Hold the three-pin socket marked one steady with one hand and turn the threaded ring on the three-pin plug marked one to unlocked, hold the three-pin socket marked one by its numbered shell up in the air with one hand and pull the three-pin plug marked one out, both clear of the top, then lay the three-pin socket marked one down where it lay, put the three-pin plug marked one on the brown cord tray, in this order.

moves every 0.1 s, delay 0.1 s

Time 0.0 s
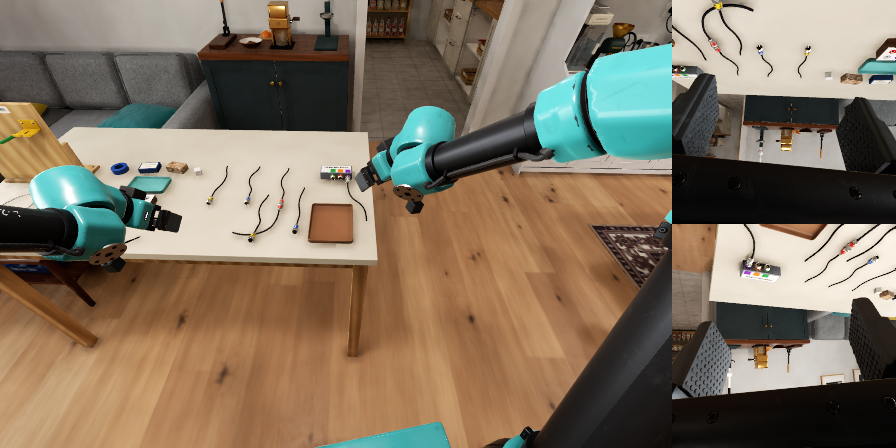C545 R522611397472580554415505448094 L399622373507581558402493520094

hold
L500500502500499499500
L499501504500497498500
L498502510499493497500
L497502516498489495500
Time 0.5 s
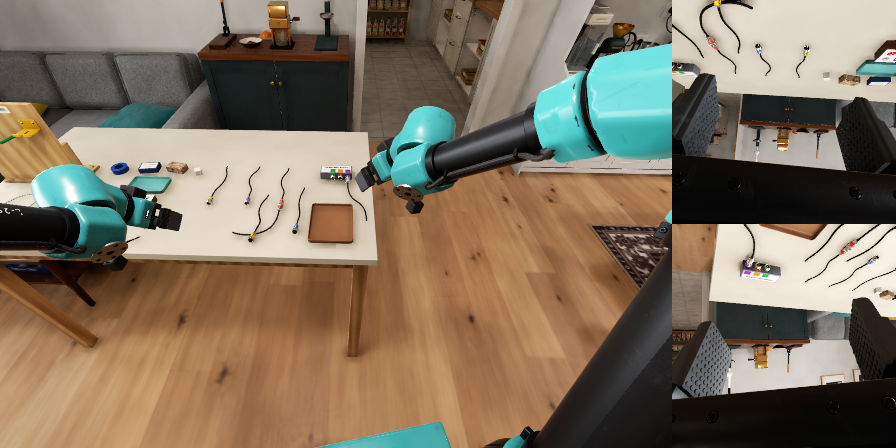C545 R522611397472580554415505448094 L399622374506581558402496517094

L497503523498484492500
L496504528498479489500
L496506534498474487500
L498507539498470485500
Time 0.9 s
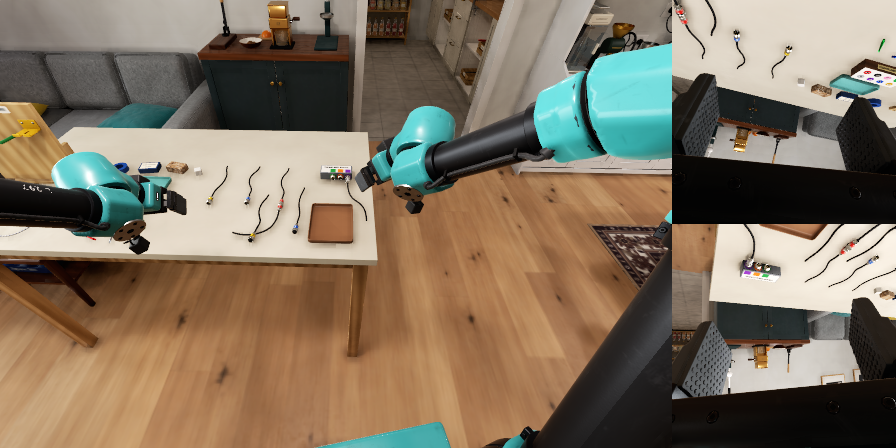C545 R522611397472580554415505448094 L397624385502582557401510489094

L500510543498467483500
L504512544498466482500
L507514543498464482500
L510515542498463482460
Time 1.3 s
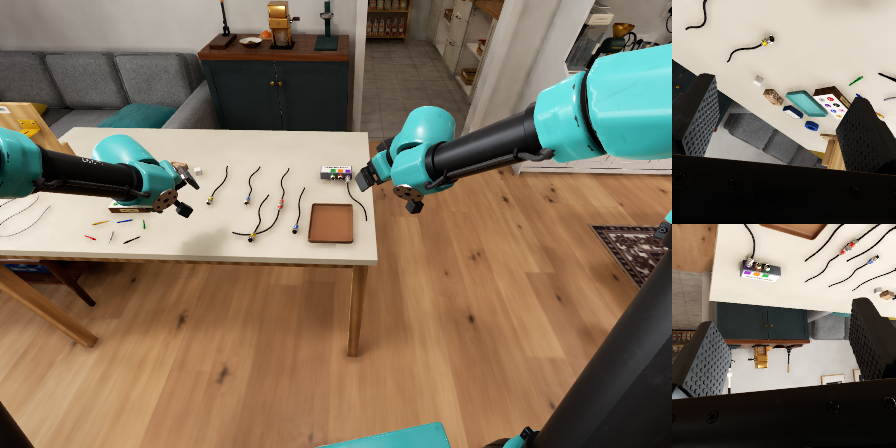C545 R522611397472580554415506448094 L398629403496585552425532443094

L513516540499463482460
L517518538499464482460
L520520536498464482460
L523521534498463483463
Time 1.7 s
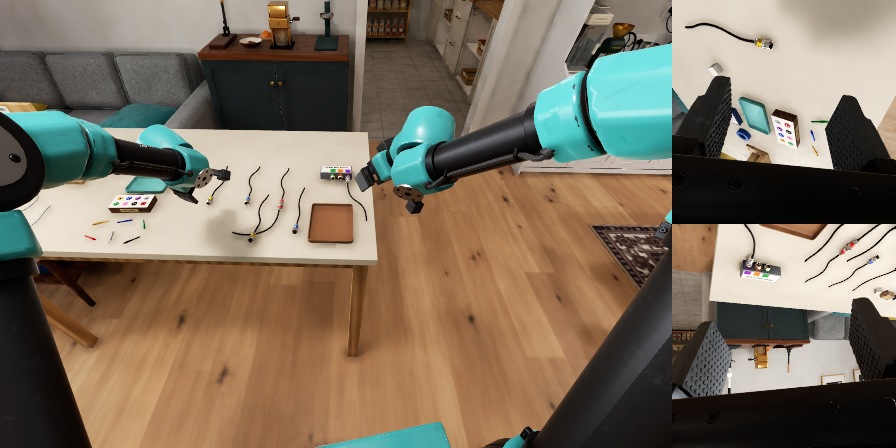C545 R522611397472580554415506448094 L405636420493588546477543413071

L526522531498463483500
L528523528499464483500
L531525526498464484500
L533525523497464485500
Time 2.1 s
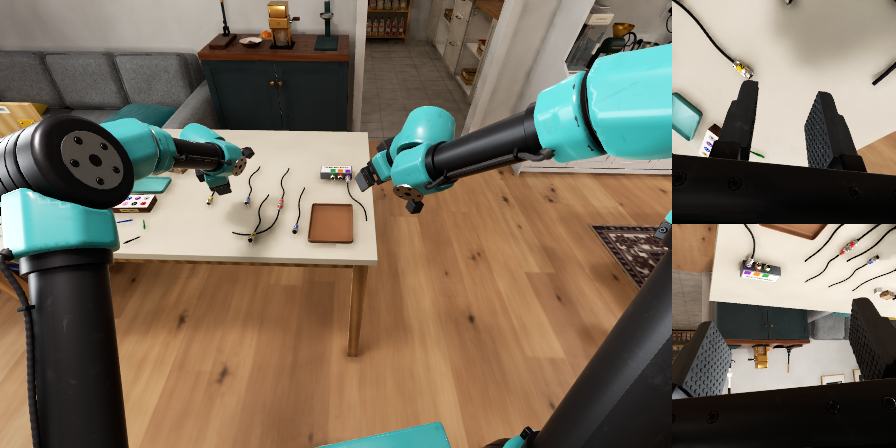C545 R522611397472580554415506448094 L417647434492592538538538416038

L535526521497465485500
L536525518497467486500
L535524514497469487500
L532521511497472489500
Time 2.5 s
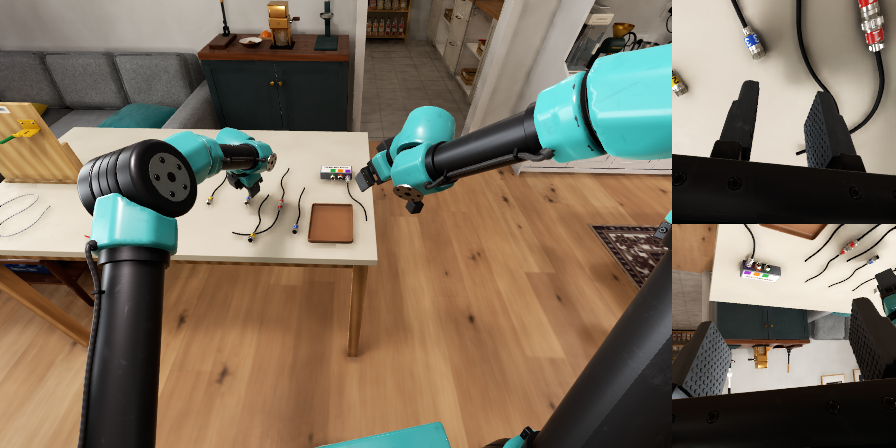C545 R522611397472580554415505448094 L433658442495595530582520447038

L529519509497476490500
L526517506497479492500
L522515504497482494500
L518512504498486495500
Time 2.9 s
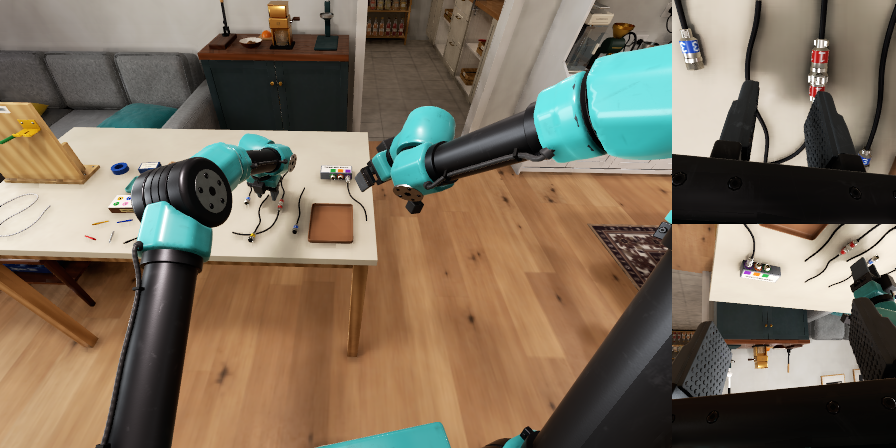C545 R522611397472580554415505448094 L445666446499597523598506479038

L514509503498489496500
L511506501499493497500
L507504500500496498500
L503502500500498499500
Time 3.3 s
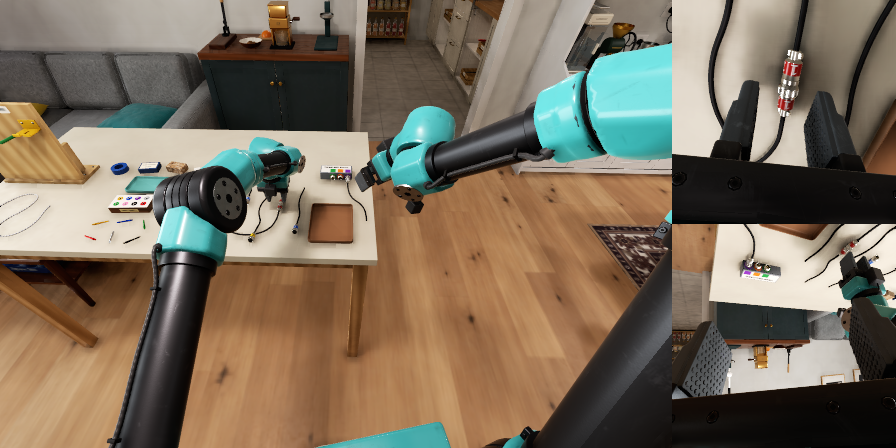C545 R522611397472580554415505448094 L451669447501598521600501494038

hold
hold
L500504506500500500485
L501509513
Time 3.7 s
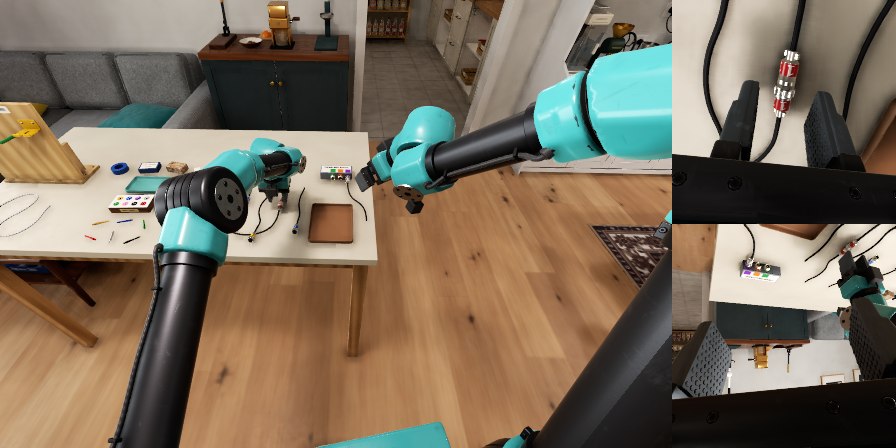C545 R522611397472580554415505448094 L451670447501598521600500495038

L502513517500501500500
L502514517
L501515511
L500513505
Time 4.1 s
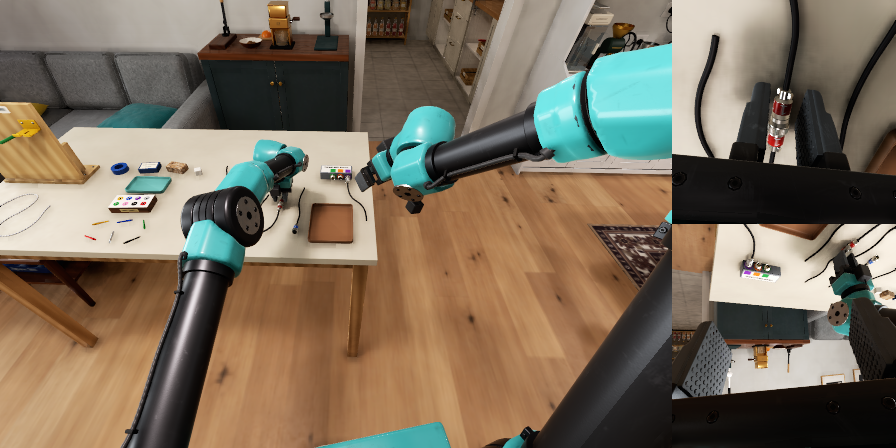C545 R522611397472580554415505448094 L452676454501598521600500494023

L500509502500500500500
L500506501
hold
hold
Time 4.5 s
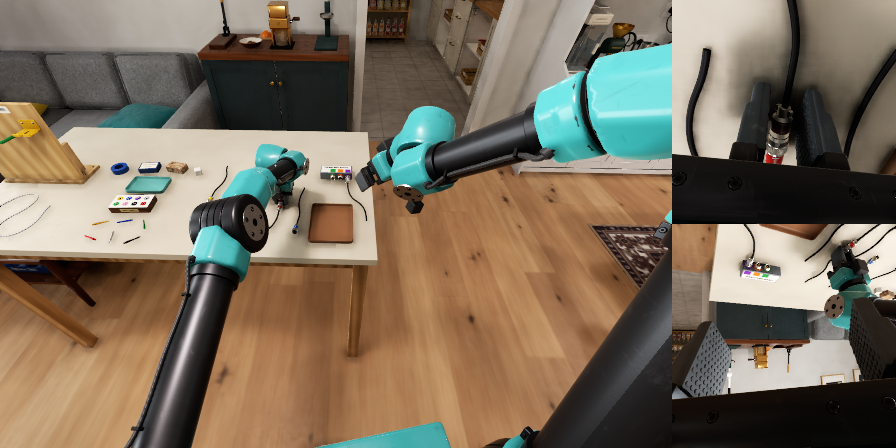C545 R522611397472580554415505448094 L452679454501598521600500494023

L500500500500500500477
hold
hold
hold
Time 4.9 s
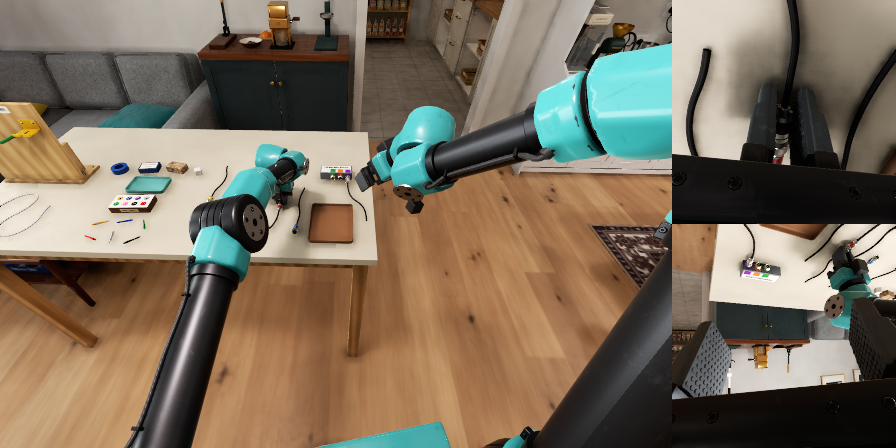C545 R522611397472580554415505448094 L452679454501598521600500494014

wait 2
R501500501499502501500 L500497500
R502500503499503501500 L501493500
R503501506498506502500 L505491500
R505501508497510503500 L510491500
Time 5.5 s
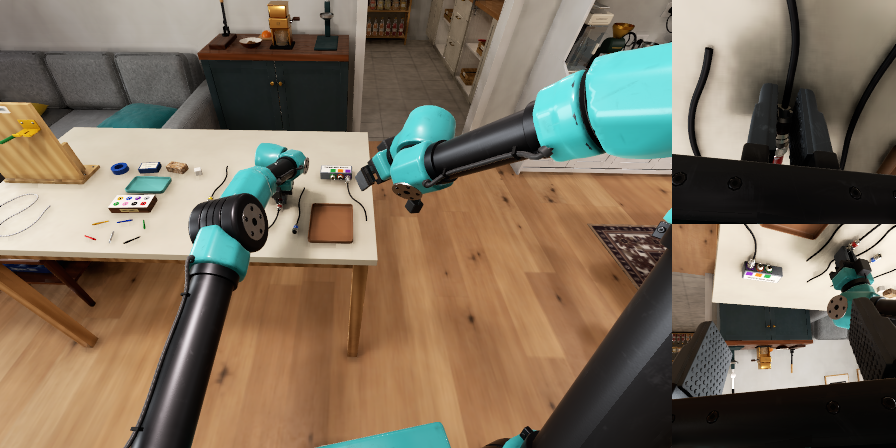C545 R522611397473580554414504450094 L452678454501598521600500494014

R506501510495513504500 L519493499
R508502512494516506500 L528494499
R509503514493520507500 L532495499
R510503515491524508500 L533495499
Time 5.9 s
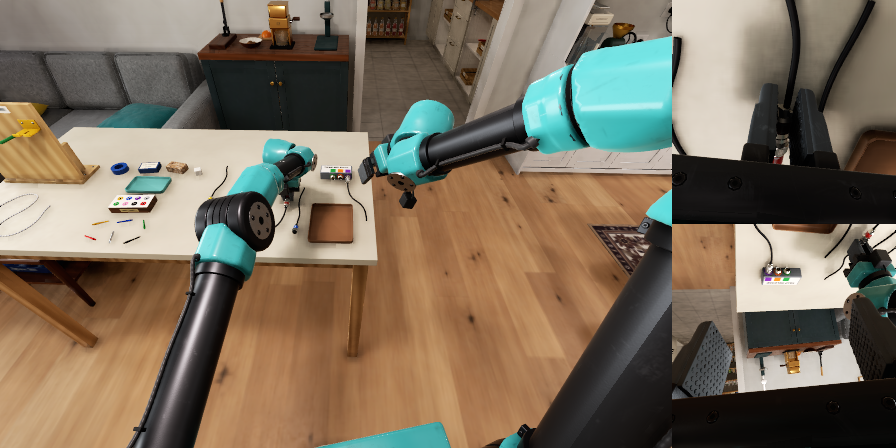C545 R525611402478582553406495467094 L460675454501598521600500494014

R510504516490527510500 L530494499
R510505516489530511500 L526492499
R509507515488533511500 L518487500
R507508513487534512500 L512482499
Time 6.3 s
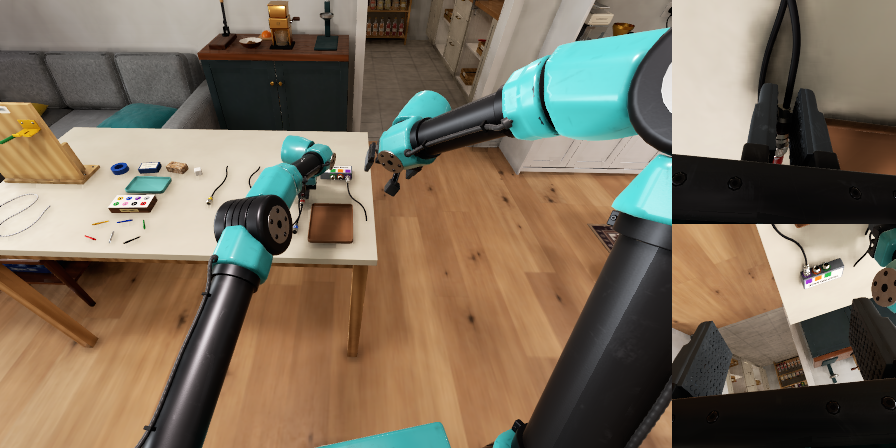C545 R529613408486587547403479509094 L473672454501598521600500494014

R504508512486535513500 L506477498499500498500
R501508510486535513500 L501476495497501496500
R498509507485534512500 L499481491494501492500
R496508505485534512500 L500487487491501488500
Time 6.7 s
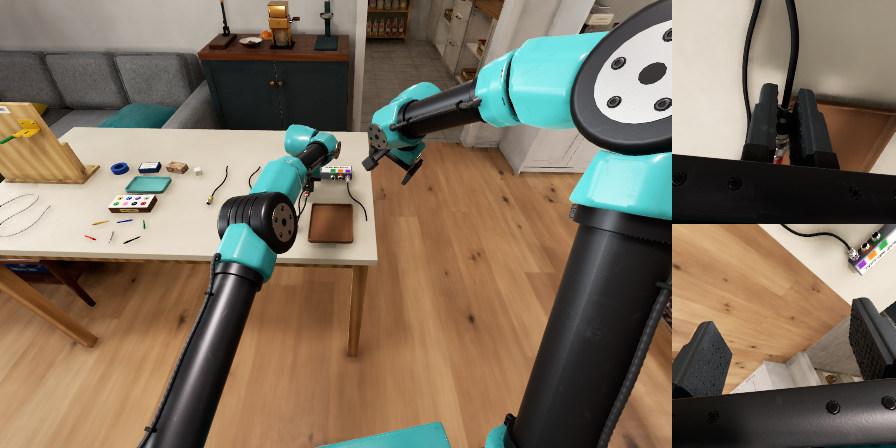C545 R531617414490593535428469562094 L476663452504598519600497494014

R492508505484534512500 L500493481489502483500
R489507503484532512500 L501496476488502479500
R486506502483531511500 L501494473486500474500
R485505502482531511500 L503491470486499470500
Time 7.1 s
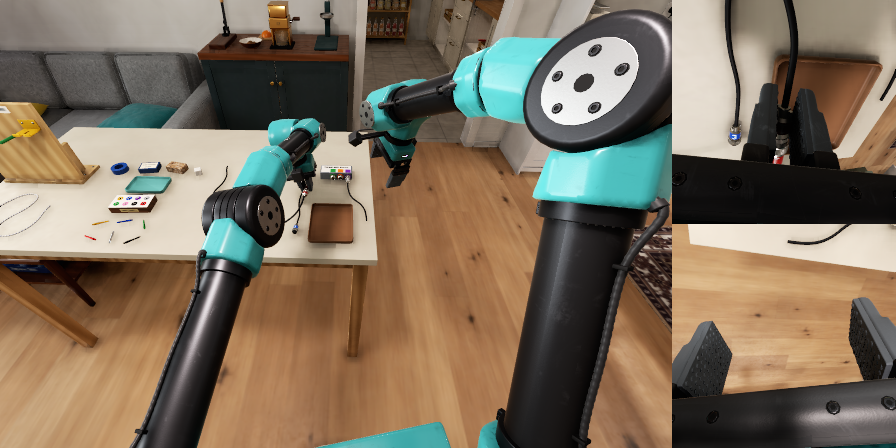C545 R528621416486597518474479594094 L476659445528596504596472494014

R481505501481530511500 L503486470488498467500
R479502500481528511500 L503483471489496467500
R477500500480527510500 L501479473490493467500
R476499500479526510500 L500476475493490467500
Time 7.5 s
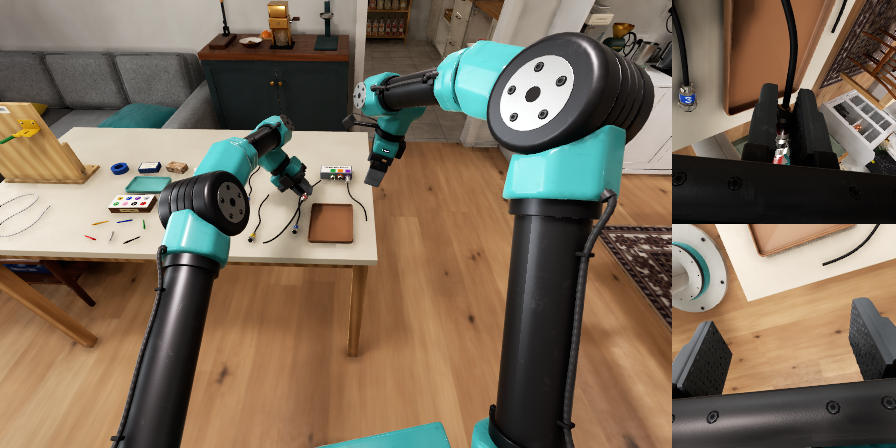C545 R520622416473596499521507597094 L478653432568573490574432506014

R474498500479524510500 L499473478495488468500
R473495501478523509460 L497471481495486468500
R473493501477521509460 L494471485496483470500
R472491500477519509460 L490471487497480472500
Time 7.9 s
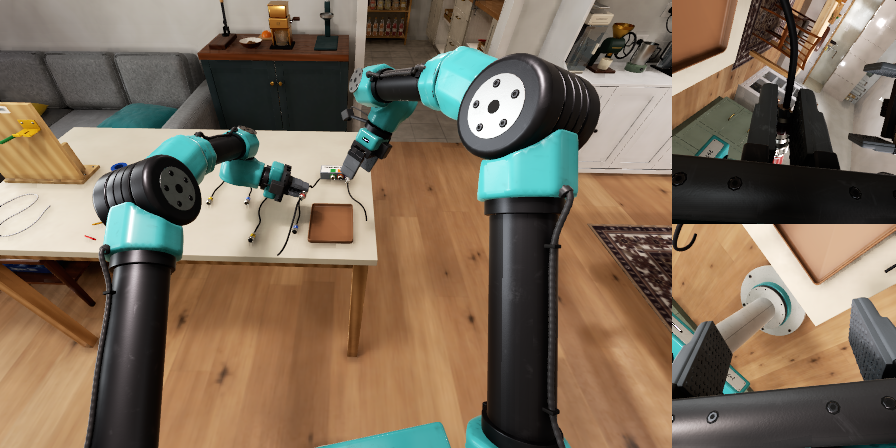C545 R509621416456588483552541575090 L478641422595532500531408523014

R473489500477517508460 L487470489498477474500
R474488500477515507463 L484471491499475475500
R477488500479513507500 L483474493499475479500
R479488501480511506500 L481478494498476482500
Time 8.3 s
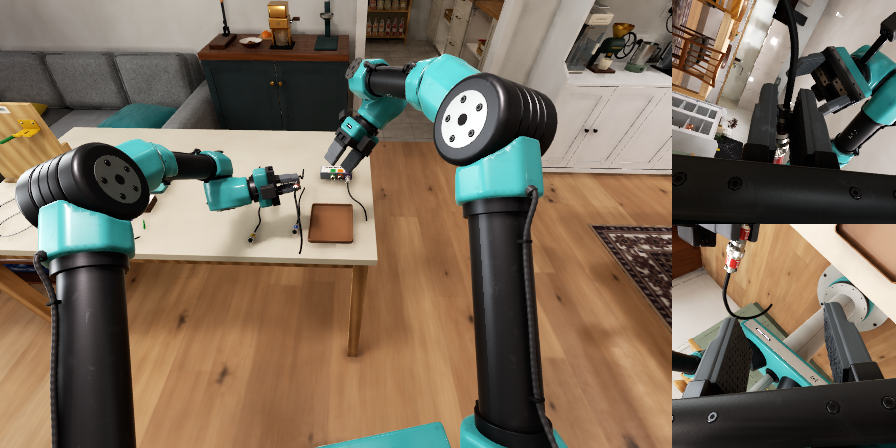C545 R497616416440573468562568539054 L473628418595495532485405528014

R482487501482508506500 L482482495498479486500
R483488500483506505500 L483486496498481489500
R486488500485505504500 L486489497498484492500
R488490500487504504500 L488493498498487494500
